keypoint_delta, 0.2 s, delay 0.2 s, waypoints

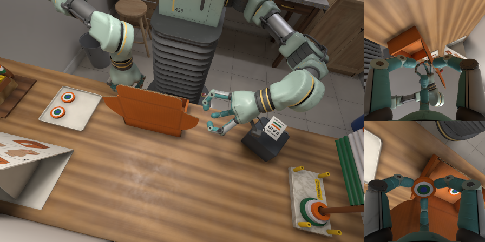R -132 539 400, 0 100 0, 98 0 -20, 44, tips 0 -32 134, 25 14 133, -26 14 132. L 128 456 277, -72 69 9, -12 0 -99, 38, tips 0 27 132, 23 -13 133, -24 -13 133. Base. Camera 633, 9 87 49, 99 -11 0

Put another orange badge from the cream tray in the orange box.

R583536476515500497488500503t500509496i488494493m512494494 L501500500500500495501500504t500500500i501500500m500501500 B500500500
